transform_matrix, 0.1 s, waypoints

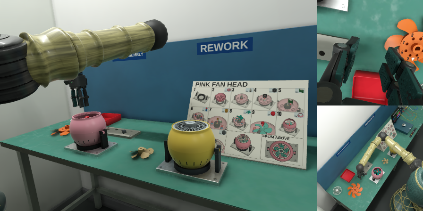R 708 -255 172, -1 0 -100, 73 69 -1, 46. Base. Camera -431 -468 366, 96 -18 -21, -19 -98 -7
matrix: -0.686 0.728 -0.008 0.708 0.728 0.686 0.001 -0.255 0.006 -0.005 -1.000 0.172; gripper: 0.046
base: 0.000 0.000 0.000

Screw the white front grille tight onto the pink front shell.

matrix: -0.649 0.761 0.001 0.781 0.761 0.649 0.001 -0.239 0.000 0.001 -1.000 0.157
